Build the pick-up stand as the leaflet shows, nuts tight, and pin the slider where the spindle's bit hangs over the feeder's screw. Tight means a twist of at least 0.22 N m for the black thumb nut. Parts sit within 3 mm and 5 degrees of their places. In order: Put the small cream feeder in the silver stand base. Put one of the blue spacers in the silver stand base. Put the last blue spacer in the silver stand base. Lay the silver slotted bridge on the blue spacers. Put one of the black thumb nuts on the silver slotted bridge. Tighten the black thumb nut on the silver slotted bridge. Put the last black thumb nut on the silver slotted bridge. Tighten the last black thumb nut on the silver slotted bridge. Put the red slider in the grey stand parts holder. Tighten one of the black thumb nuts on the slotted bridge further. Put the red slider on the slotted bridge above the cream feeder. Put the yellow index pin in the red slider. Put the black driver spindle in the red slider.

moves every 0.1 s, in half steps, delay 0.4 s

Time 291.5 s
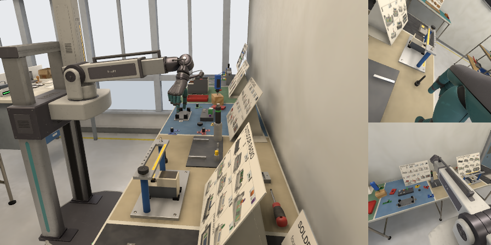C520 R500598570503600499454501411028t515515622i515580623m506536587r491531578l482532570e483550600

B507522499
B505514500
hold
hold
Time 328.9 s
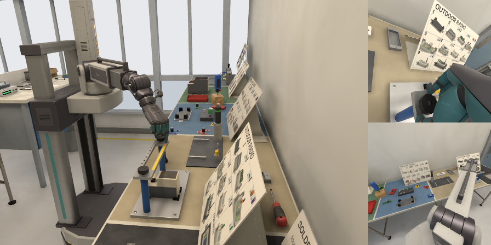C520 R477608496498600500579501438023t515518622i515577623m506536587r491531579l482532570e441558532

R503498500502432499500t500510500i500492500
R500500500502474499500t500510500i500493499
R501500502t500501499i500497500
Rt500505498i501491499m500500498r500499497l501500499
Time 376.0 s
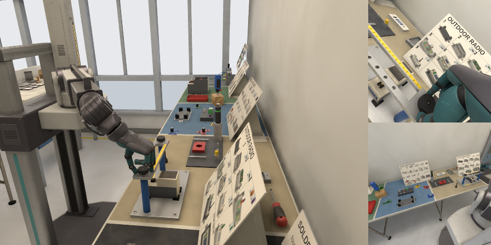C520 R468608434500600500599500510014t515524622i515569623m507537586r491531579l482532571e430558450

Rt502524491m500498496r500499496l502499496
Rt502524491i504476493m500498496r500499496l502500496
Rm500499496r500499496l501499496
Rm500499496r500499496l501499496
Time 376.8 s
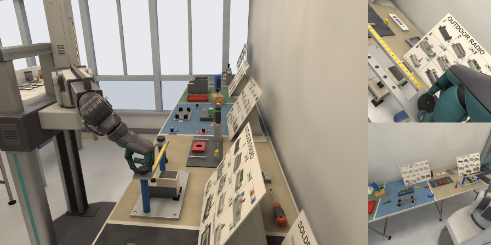C520 R468608434500600500599500510009t515526622i516567623m507534579r492530572l483530563e429558450

R501500502501524502500
R503500500500548500500t503523491m500500497r500500497l501501499
R501498502500560500500
R501500502500562500500t506524491m500501498r500500497l500501499
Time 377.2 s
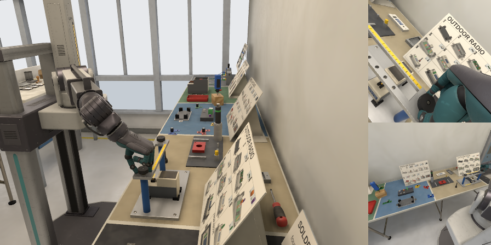C520 R468608434500600500599500510009t515526622i517567623m507532574r492528568l483530559e429558450

R503500500498562501500
R503498500498562501500
R501498502498562501500
R501500502498564501500
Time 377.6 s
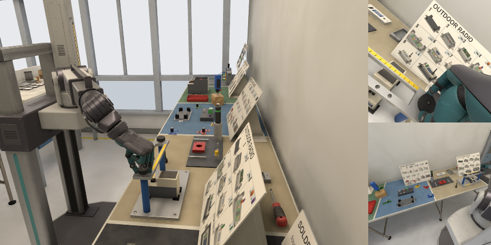C520 R468608434500600501597500476008t513527621i517567623m507532571r492528566l484530557e428558460

R503500500498564501500t507524491r500501498
R504500502498564501500
R501500502498562501500
R503500500498562501500
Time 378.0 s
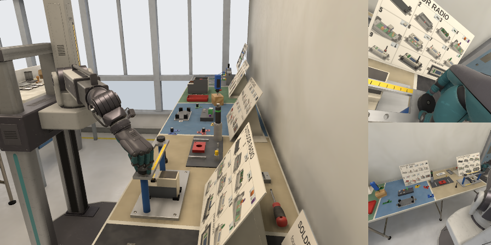C520 R468608434500600501577500437008t514526622i517567623m507533570r492528565l483531557e432558471

R504500502500562503500
R504500502500564503500
R504500502500564500500
R504500502500564500500
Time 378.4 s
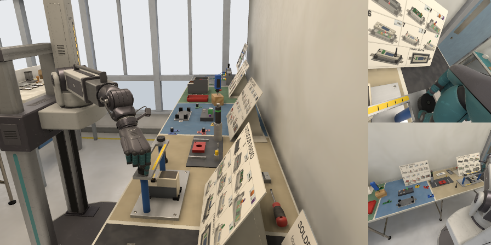C520 R468608434501600500542500409009t516526622i517567623m507533570r492529564l483531557e439558479

R503500500500562503500
R504500502500558503500t504518495i501482496
R503500500501534502500t501506499i500494499r500500499
R504500499501508502500t500499500i501500500r500499500
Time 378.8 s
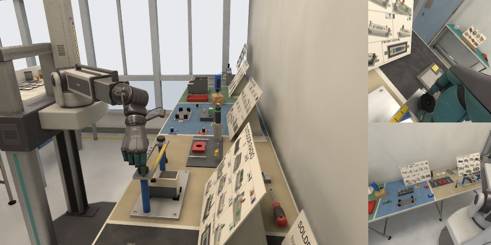C520 R468608434501600500492500400008t515527622i517567623m507533570r492529564l483531557e449558481

R503500500501484502500i501500500r499500500
R503500500500470500500t500499500r500501500
R503500500500464500500i501500500r500501500
R503500500500464500500t500497500i501502500
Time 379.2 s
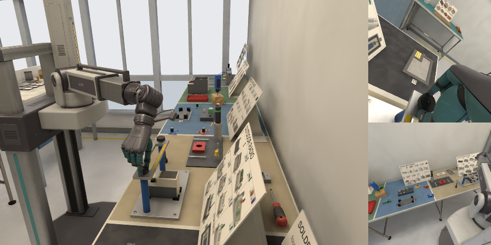C520 R468608434500600500467500406010t515525622i516569623m507533570r493528564l483531557e456558480

R501500502500464500500t500492499i500506500m500500505r500500503l500500503
R500500500500464500500t499494500i498507500m500501510r499500503l500499506
R502500499500464500500i498505500m500502511r499501509l500501509
R503500500499462498500i499501500m500503510l500501505
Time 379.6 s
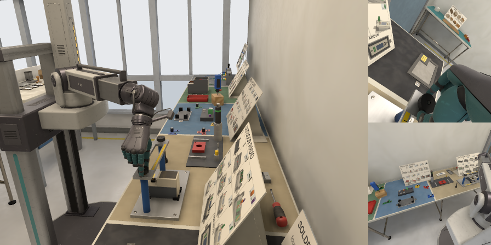C520 R468608434500600500487500401013t516524622i517571623m507533570r493529564l483531557e451558481

R501500502499462498500i499500500m500501503r499501506l500501503
R501500502500464500500m499501503l500501502
R502498499502464499500m499501503r500501503l500501506
R502500499502458499500
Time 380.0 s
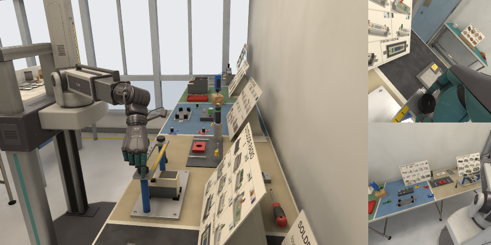C520 R468608434499600500513500401023t515518622i516577623m507534581r492530572l482531564e444558480

R503500500500434500500m500501502r500501502l500501502
R501502502500408500500l500500502
R500500500502392499500l500500501
R502500499502390499500t500501500i500504500
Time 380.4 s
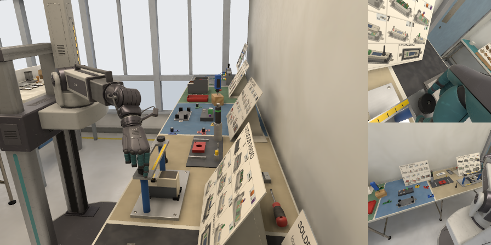C520 R468607434500600500540500408024t515517622i515577623m506536585r491531577l482532568e438558478

R503498500502388499500t500505500i500501500
R503500500503394498500t500508500i500496500
R503500500503432498500t500511500i500493500
Rt500511500i500494500
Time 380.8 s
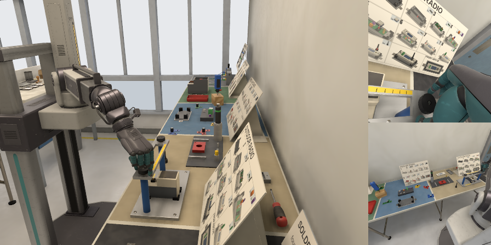C520 R468608434499600500588501452024t515517622i515578623m506536587r491531579l482532570e429558464

Rt500497500i500494500
Ri500493499
Ri501491499
R503500500500504500500t501509498i501492499r500500499
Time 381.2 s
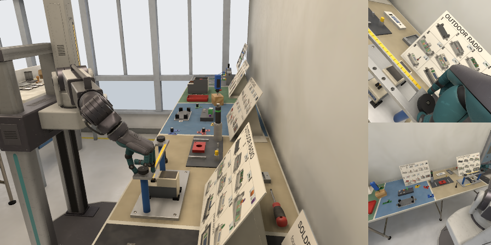C520 R468608434500600499599500511015t515525623i515573623m506536587r491531579l482532570e429558450

R500500500500524500500t502519495i502484497m500498496r500499496l501500497
R500500500501548502500t503527491i504476493l502499496
R501500502501560502500t502519495i503482496m500498496r500499496
R501500502498564501500t502520494i502479495m500498496r500499496l501499496
